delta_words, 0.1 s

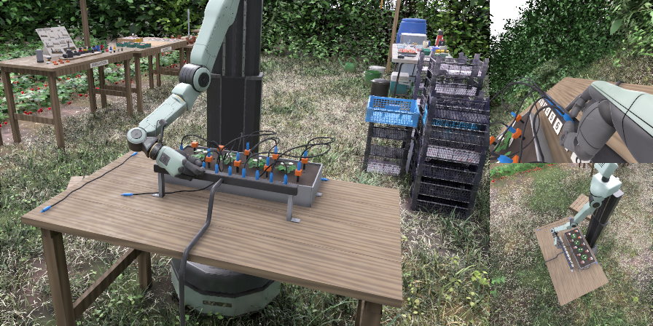R -130 605 1411, 85 44 31, 32 5 -95, 5, tips 27 39 128, 24 73 132, 8 54 77, -13 51 68. Base. Camera 1507, 1 38 93, 100 -3 0

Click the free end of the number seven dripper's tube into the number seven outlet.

R left 17 up 7 near 6 tipaway 0 open 4t497496501i500503499m500500507r500498505 B500500500
